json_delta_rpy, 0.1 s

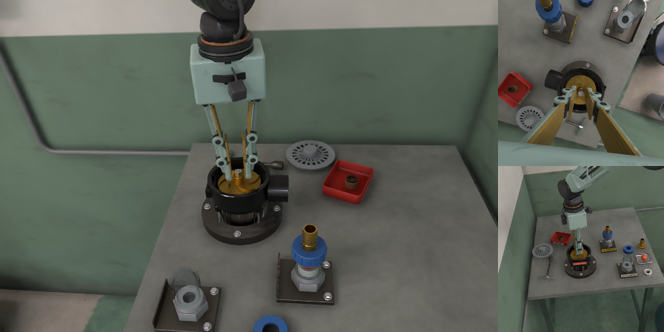R 830 590 936, 0 0 -100, -98 -18 0, 25. Camera 941 -37 1426, -11 78 -61, 99 9 -6

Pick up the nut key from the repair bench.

{"arm": {"position": {"x": -0.3, "y": 0.9, "z": 9.0}, "rotation": {"roll": 0.0, "pitch": 0.0, "yaw": 0.6}}}
